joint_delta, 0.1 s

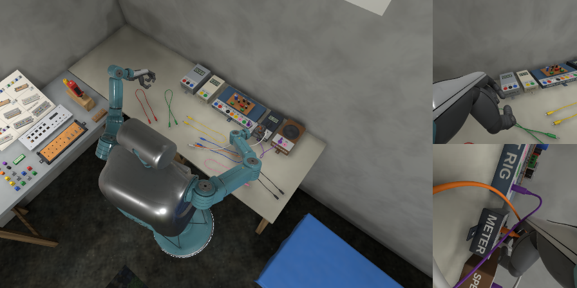R joints 66 28 -97 70 -6 -76 43, 624 -334 63, 25 -88 -41, 97 25 6, 0, tips 16 38 106, 19 58 109, 6 44 66. L joints 41 33 13 94 58 -100 13, 524 356 265, -1 -50 -87, -100 2 0, 9, tips 17 -30 106, 18 -64 108, 6 -43 74. Torso joints 374. Base. Camera -187 -461 1527, 38 22 -90, 45 -89 -3

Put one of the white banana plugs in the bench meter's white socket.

R499503499506501499500510t501491502i499507499m500501507 L499500500500500500500501t500500500i500500500m500500500 B500500500
